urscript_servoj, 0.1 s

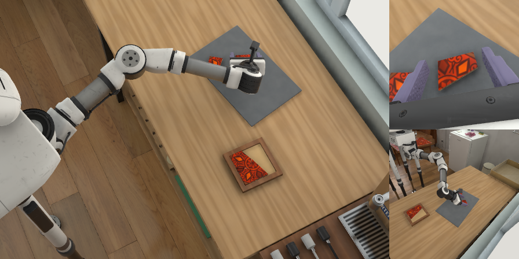R joints -7 100 106 64 125 93 -104, 957 -125 46, 54 59 -60, 73 -68 0, 77. Torso joints 477. Camera 110 -835 1716, 29 33 -90, 74 -67 -1
servoj([-0.1262, 1.7487, 1.8536, 1.1138, 2.1856, 1.6194, -1.8223])
rq_move(77)
set_torso([0.477])

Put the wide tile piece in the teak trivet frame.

servoj([-0.1249, 1.7424, 1.8571, 1.1100, 2.1889, 1.6157, -1.8254])
